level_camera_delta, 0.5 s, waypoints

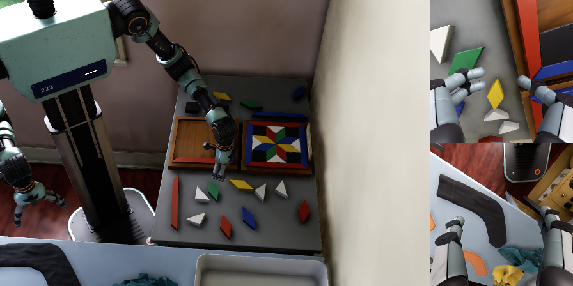R -577 1232 775, 0 100 0, 85 0 53, 126, tips 0 -75 146, 12 74 147, -12 74 147. L 23 1352 1034, 0 100 0, 40 0 91, 51, tips 0 35 133, 12 -34 133, -12 -33 133. Base. Camera 1402, -1 75 66, 100 1 0

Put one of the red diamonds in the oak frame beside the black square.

R500501498 L504504350500574499496t500500500i500503497m500502497 B500500500
